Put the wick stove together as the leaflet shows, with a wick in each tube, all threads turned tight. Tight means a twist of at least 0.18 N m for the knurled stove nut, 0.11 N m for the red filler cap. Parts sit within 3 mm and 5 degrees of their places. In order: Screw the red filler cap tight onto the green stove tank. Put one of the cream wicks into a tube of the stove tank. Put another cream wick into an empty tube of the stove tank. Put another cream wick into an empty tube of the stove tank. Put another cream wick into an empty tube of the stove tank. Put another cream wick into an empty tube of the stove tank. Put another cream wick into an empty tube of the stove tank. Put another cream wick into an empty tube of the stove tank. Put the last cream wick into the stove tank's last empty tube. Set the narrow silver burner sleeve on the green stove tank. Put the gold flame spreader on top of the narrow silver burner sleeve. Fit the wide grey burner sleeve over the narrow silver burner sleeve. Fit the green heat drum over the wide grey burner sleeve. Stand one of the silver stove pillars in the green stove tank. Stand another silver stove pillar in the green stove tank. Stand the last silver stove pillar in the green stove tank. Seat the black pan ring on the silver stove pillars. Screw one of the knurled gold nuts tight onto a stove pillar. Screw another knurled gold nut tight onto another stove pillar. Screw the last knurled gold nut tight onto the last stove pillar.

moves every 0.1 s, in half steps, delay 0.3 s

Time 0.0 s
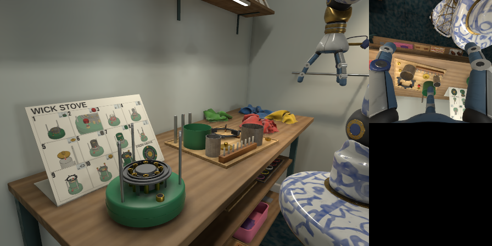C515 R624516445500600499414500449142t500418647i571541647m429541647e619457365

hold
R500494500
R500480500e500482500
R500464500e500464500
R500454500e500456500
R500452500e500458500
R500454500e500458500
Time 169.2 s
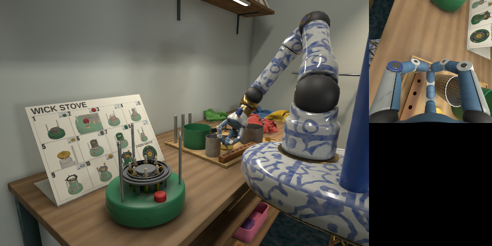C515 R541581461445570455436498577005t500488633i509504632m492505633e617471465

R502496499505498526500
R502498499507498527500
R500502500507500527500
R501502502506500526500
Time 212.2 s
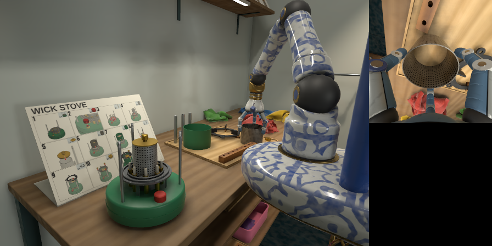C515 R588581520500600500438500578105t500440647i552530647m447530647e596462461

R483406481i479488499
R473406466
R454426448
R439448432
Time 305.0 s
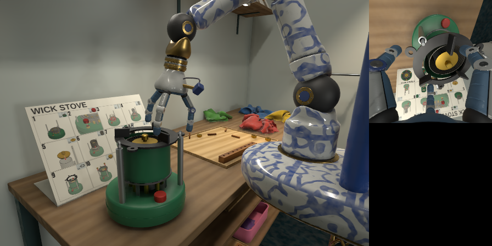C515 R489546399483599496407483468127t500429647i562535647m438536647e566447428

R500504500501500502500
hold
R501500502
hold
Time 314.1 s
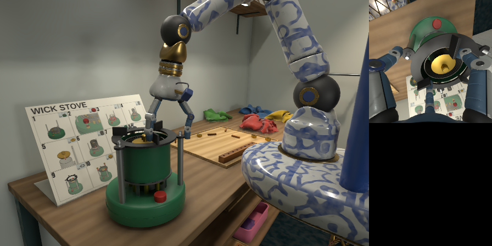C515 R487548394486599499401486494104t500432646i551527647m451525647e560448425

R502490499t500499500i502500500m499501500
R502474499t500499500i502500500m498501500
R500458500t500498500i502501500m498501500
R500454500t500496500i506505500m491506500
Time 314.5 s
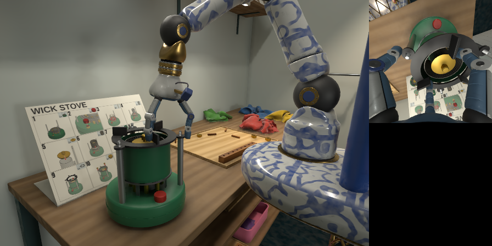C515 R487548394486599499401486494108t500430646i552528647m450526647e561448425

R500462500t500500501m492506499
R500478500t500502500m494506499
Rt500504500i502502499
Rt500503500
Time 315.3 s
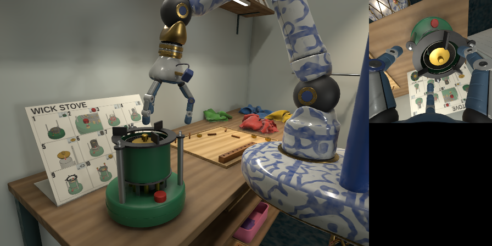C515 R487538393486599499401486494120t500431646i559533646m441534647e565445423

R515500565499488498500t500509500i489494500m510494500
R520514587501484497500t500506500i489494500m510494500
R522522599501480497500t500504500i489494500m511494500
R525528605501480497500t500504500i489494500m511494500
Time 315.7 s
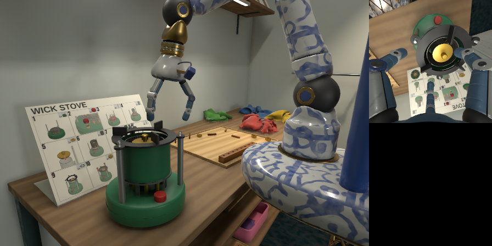C515 R488537402486599498402486488099t500443646i549528646m450529647e569445424

R523530605503480497500t500506500i489494500m511494500
R523532605503480497500t500508500i490494500m510494500e515520557
R524534603503480497500t500510500i490494500m510494500e515524561
R525534605503480497500t500512500i490494500m511494500
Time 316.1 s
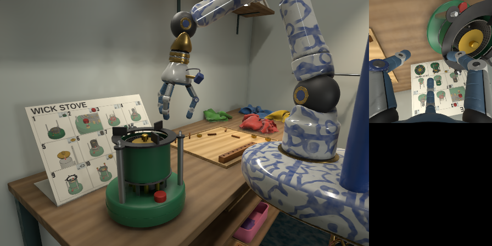C515 R494543424489599497404488473076t500448646i537521646m462522647e574446433

R522534604504482498500t500512500i496498500m506497500
R522536604504482498500t500512500i496498500m505497500
R524536603503480497500t500511500i497499500m503498500
R523536601503480497500t500503499i493496498m507496498
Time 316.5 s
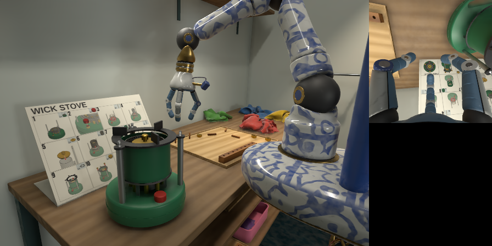C515 R499550446491600496409490459051t500462646i527515647m473515647e577452447

R521538602504480498500t500501500i498499500m502499500e513544557
R522538604504480498500t500501500i499499500m502499500
R525538605504480498500t500509498i493496497m508496497
R524538603504480498500t500501500i501501500m499501500
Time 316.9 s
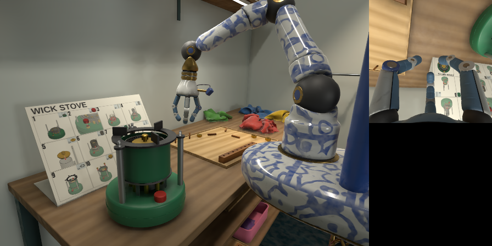C515 R504558468494600495417492445038t500470646i522513646m478512646e580461459

R521536602506482498500t500501500i498499500m501499500
R521538602506482498500t500498501i504502502m495503502
R521538600504480498500t500500501
R523538601504480498500e504560540
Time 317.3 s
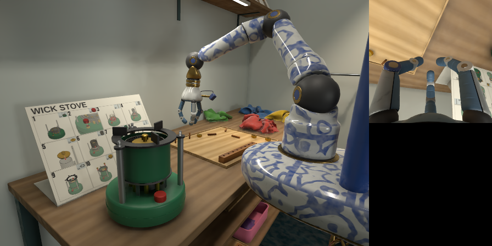C515 R510567491496600496426494433034t500473646i521512645m480512645e583471470

R521540602506480498500e500562537
R521542602506480500500i501501500
R521542600506480500500
R522542597506480498500
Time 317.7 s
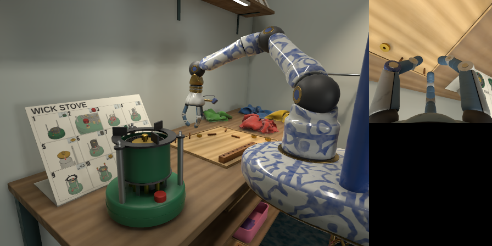C515 R515575512498600496437496422037t500473647i523513646m477513647e583485478

R519542592506482498500
R516542580504484500500
R512536558504488500500
R505528537504492500500
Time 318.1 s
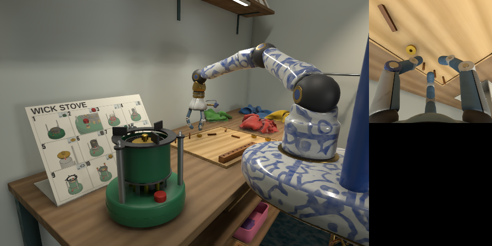C515 R520585533500600498450498414038t500473647i523514646m477513647e579499484

R501514517
hold
R498498501502500499500
hold
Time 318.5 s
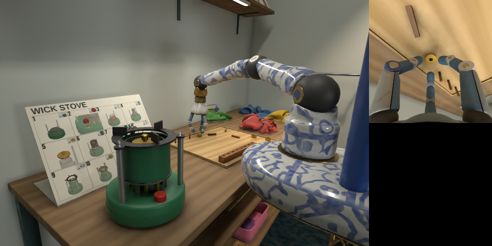C515 R522591542500600499456499410038t500473647i523514646m477513647e576508485

hold
hold
hold
R501512497t500503500i498499500m502498500
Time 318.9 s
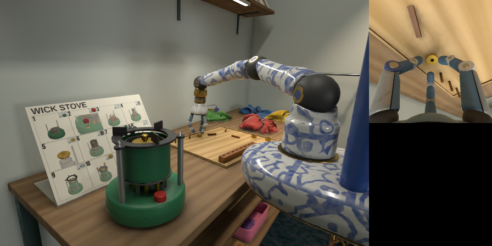C515 R522591542500600500456500410038t500473647i523514646m477513647e576507485

R502524495t500505500i496498500m504497500
R504526494t500505500
R504522494t500505500i496498500m505498500
R503512497503502501500t500505500i496497500m505498500
Rt500505500i496497500m505498500
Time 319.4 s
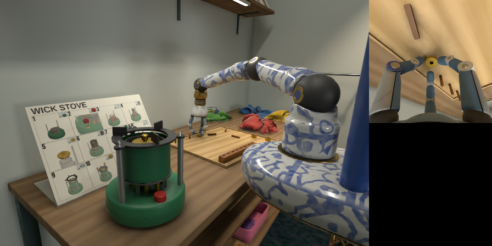C515 R522595542500600499456500410031t500477647i521512646m480511647e576509486

R500500500500500500500t500505500i496497500m505497500
R500498500t500502499i498499499m503498499
R500488500t500506497i493496496m507495496
R499474498500498500500t500509495i488493493m511493493e506492500
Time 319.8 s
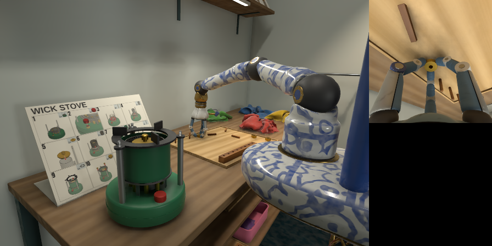C515 R523597541500600500455500411023t500481647i518510647m484510647e577509486

R492454482500492500500t500510495i487493493m512492492
R482440462500484500500i488493494m512493493
R470438439500476500500
R464442424500474500500
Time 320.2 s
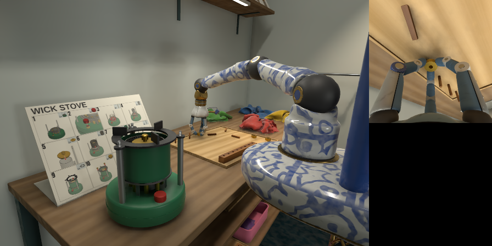C515 R522591540500600500457500409021t500482646i517510646m485509646e578505485

R460448415500474500500
R457454409497474499500e499458483
R457458408497472499500
R457460409498472501500
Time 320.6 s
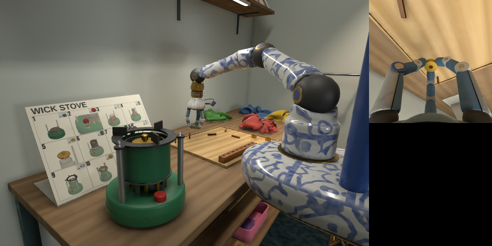C515 R515579525500600501475501403021t500482646i517510646m485509646e580492481

R458462405498474501500
R459464404497474499500
R459466404497474499500e481476482
R459466404498474501500e480480483
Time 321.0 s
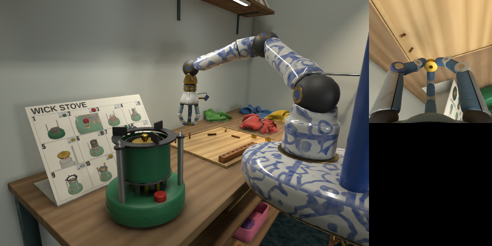C515 R505570505499600501495501400021t500482646i517510646m485509646e578483477

R460468406498474501500e476478480
R461468403499472498500m511492495e472478479
R463470403499472498500e472482479
R465470402498474501500
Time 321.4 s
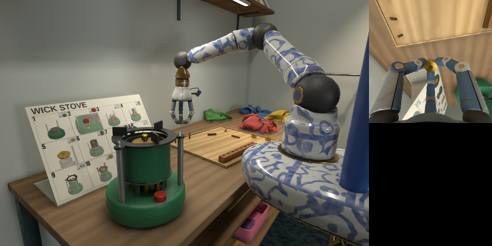C515 R497563484500600501514501401021t500482646i517510646m485509646e574477472

R466472404498474501500
R467470401498474501500
R467470401498474501500
R469472402500474500500e459494476
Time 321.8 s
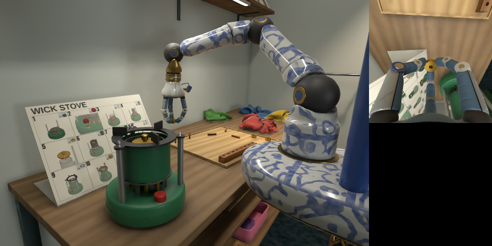C515 R489557463500600501534501406021t500482646i517510646m484509647e567473467

R471472400499474498500
R471472401497474499500
R472470399498474501500
R475472400498474501500
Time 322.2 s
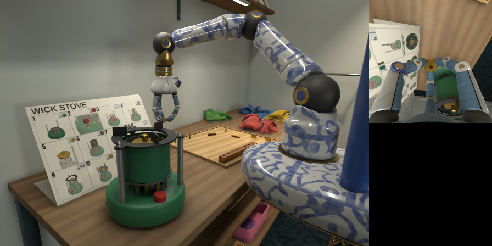C515 R482551441500600501552501415021t500482646i517510646m484509647e559471461

R477472399500474500500
R477472399500474500500e451504462
R477472399498474501500
R478474401498474501500
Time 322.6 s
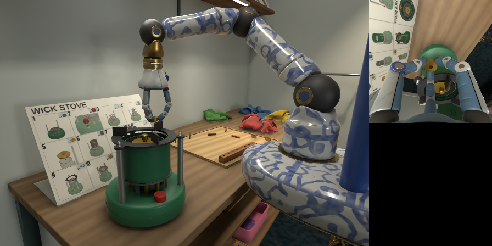C515 R476544419500600500568500427021t500482646i517510646m484509647e549469452

R479476398498474501500
R480478396500474500500
R481482397500474500500
R481488397498474501500e453520440
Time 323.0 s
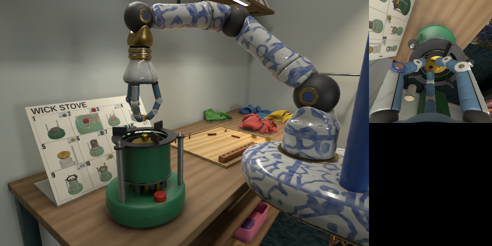C515 R471539397500600500581500442021t500482646i517510646m484509647e538470442

R482500406499476503500e455524445
R484512420499478503500
R491522447498484501500i488494495m512493494
R496526476498490501500
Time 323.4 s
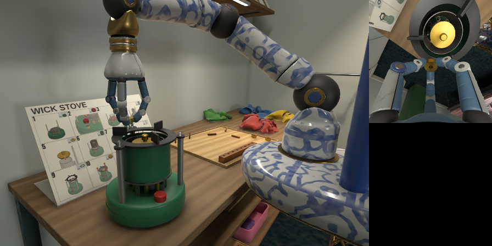C515 R466536375500600500591500458021t500482646i517510646m484509647e527474428

R500518494
hold
hold
hold
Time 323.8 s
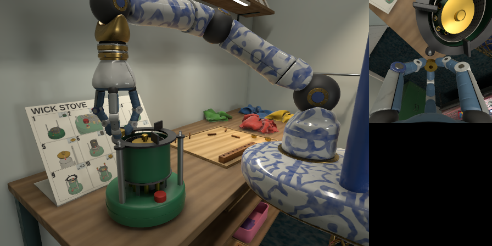C515 R465541368500600500594500466021t500482646i517510646m485509647e523478424

hold
R497504508
R494508516
R494508518
R495506515502500499500
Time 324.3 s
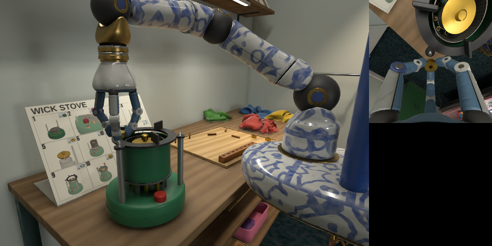C515 R464542368500600500594500466021t500482646i517510646m485509647e523478425

R498506510
R499508503
R500508500
R500508500
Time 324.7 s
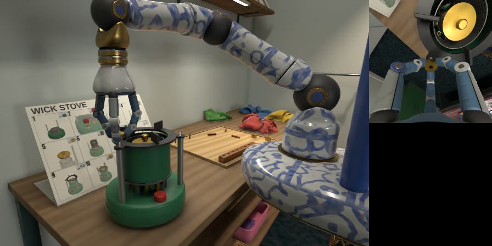C515 R463543372500600500594500466021t500482646i517510646m485509647e523478426

R501508502
R501510502
hold
R500502500
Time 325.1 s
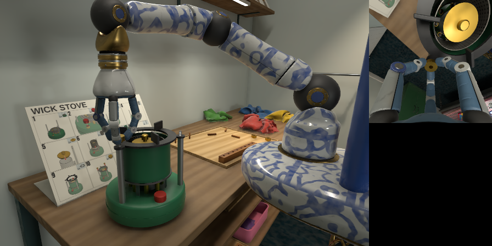C515 R463545372500600500594500466021t500482646i517510646m484510647e523479426

hold
hold
R500500500499546498500i489492494m513492493
R501500502499594498500e509484492
R501500502500610500500
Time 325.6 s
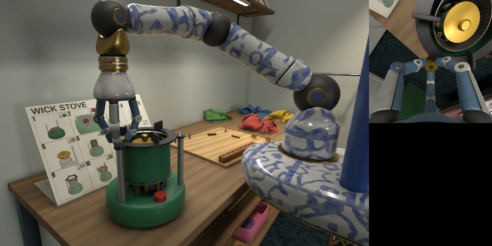C515 R463546371500600500594500466021t500482646i517510646m484510647e523479426

R500500500500610500500
R502500499499612498500i487494494m511492493
R502500499499612498500e511478485
R502500499499610498500
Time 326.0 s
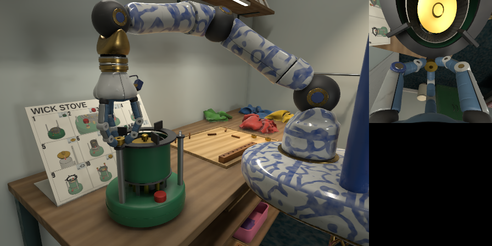C515 R463546372500600500545500411021t500482646i518509646m485510646e526474423

R502500499499610498500
R502500499500612500500
R502500499500612500500e512482477
R501500497499612498500
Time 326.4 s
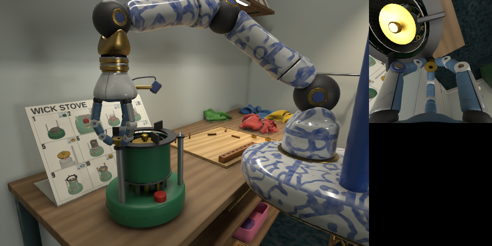C515 R464546372500600500464500407021t500482646i517509646m485510646e528469419

R499500498499612498500
R499500498499612498500
R501502497499610498500
R499500498500610500500e509488481
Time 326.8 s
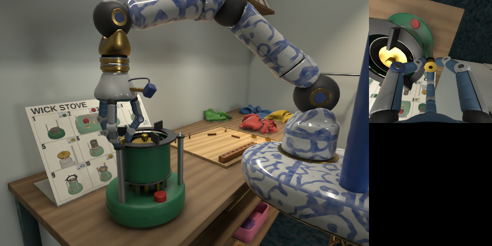C515 R464546372500600500406500466021t500482646i517509646m484509646e531466414

R499500498500610500500
R499502498500610500500
R499502498500612500500
R499502498499612498500
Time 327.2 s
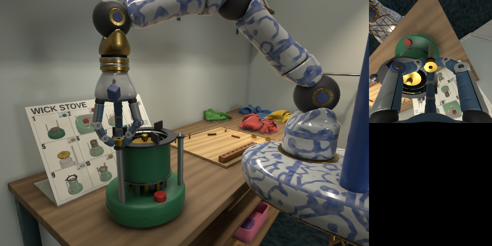C515 R464546372500600501411500546021t500482646i516509646m484509646e533463409

R499502498499612498500
R499502498500610500500
R499502498500612500500e506494484
R500502500500612500500
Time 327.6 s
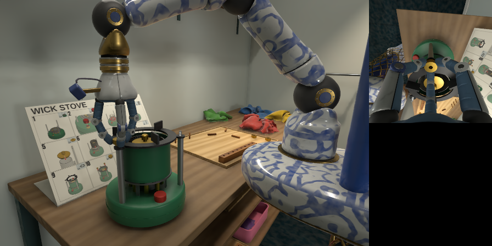C515 R464546372501600501476500597021t500482646i516510646m484510646e535461403

R500502500499604498500
R500502500499564498500
R500502500500522500500
Rt500508497i487494494m511491495
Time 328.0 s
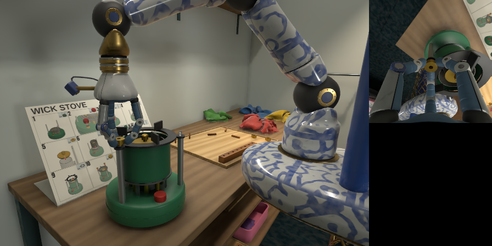C515 R464546372500600500554500584021t500482646i517510646m485510646e536460399

hold
Rt500506497i490496495m508493496
R500502500500492500500t500502499i497498499m503498499
R500502500500478500500t500500499i501500500m500501500
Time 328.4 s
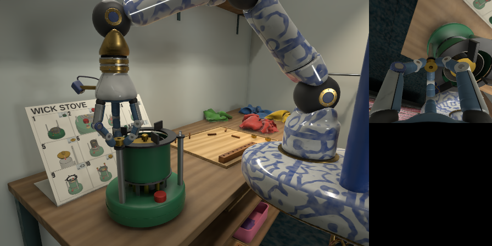C515 R464546372500600500563500578021t500482646i517510646m484509646e537459399

R500502500500440500500t500499500m499501500
R500502500500404500500t500498500i502500500m499502499
R500502500501388502500t500498500i502500500m499502499
R499500503501386502500t500498500i502501500m499502499
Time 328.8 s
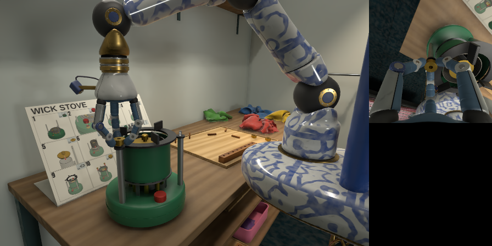C515 R464546372500600500545500589024t500481646i518511646m483510647e536460400

R499498503501386502500i501501500e491510530
R500498500501388502500t500499500
R501500502500388500500t500498500m499500501
R500500500500386500500i501500500m499500501
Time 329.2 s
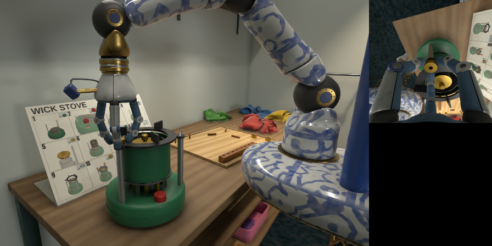C515 R464547372500600501462499593029t500478646i520511647m481512646e535461405

R500500500500388500500m498500501
R501500502500388500500
R501500502501386502500e489514531
R500500500499386503500
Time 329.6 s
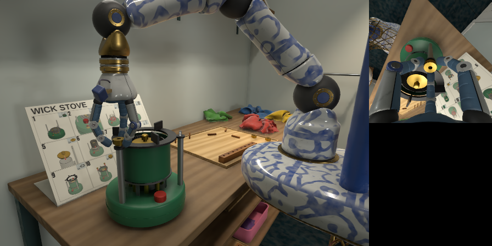C515 R464547372500600500406500533031t500477646i520512647m480512646e533463410

R500500500500388500500
R500500500500388500500
R500498500501388502500
R501500502501386502500e487522525
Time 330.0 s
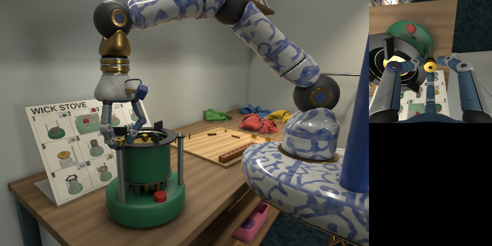C515 R464547372500600500414500450032t500476646i521512647m479512647e530466416

R502500499501388502500
R500500500500388500500
R501500502501386502500
R500500500501388502500e485526521
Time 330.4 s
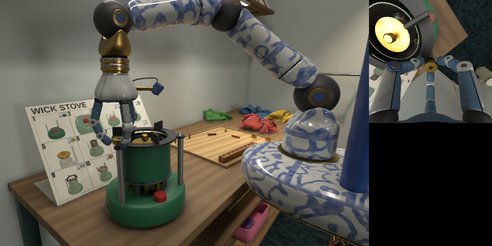C515 R464547372500600500481500402032t500476646i521512647m479512647e528471421

R500500500501386502500
R500500500501388502500
R502500499501388502500
R501500502501388502500e487528516
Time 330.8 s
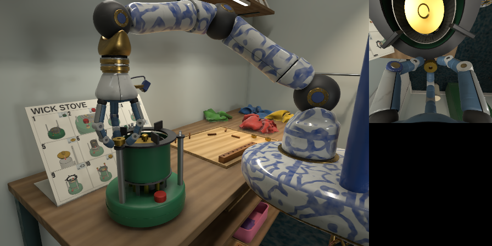C515 R464547372500600500562500421032t500476646i521512647m479512647e525476425

R501500502500386500500
R500500500500388500500
R500500500501388502500
R500500500499394503500e489524511
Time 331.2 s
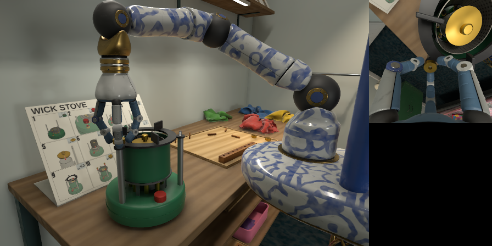C515 R464547372500600500600500495032t500476646i521512647m479512647e522481428

R501500502501434502500
R500500500500478500500
R502498499500496500500
hold
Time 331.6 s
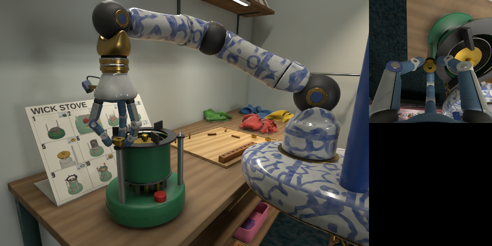C515 R464547372500600500579500561032t500476646i521512647m479512647e520486430

R500500500500502500500t500502500i498499500m502499500
R500500500500506500500t500504500i496498500m504497500
R500498500500516500500i496498500
R501498502500542500500t500502500i498499500m502499500
